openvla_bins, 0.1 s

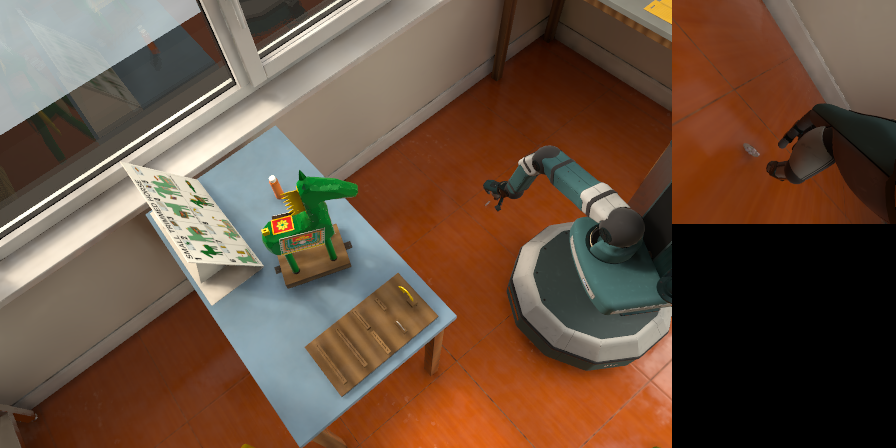R 700 -130 2289, 30 35 89, -60 -66 46, 14, tips 15 26 124, 15 67 125, 6 44 74. Base. Camera 2108, -14 -46 -88

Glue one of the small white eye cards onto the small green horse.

128 129 129 128 128 128 32 128 127 129 128 129 129 128 128 129 128 128 128
